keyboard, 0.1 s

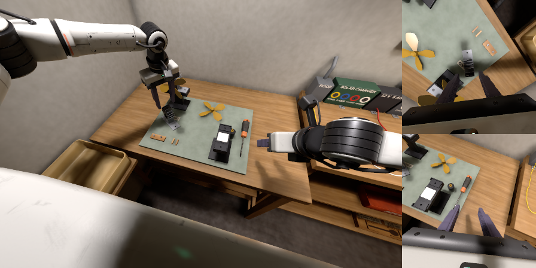R 233 403 262, 1 84 54, 100 0 -2, 56. L -155 414 486, -8 99 11, -78 0 -62, 59. Base. Head 15 53. Camera 551, 0 80 60, 100 0 0

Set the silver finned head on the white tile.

L> f7
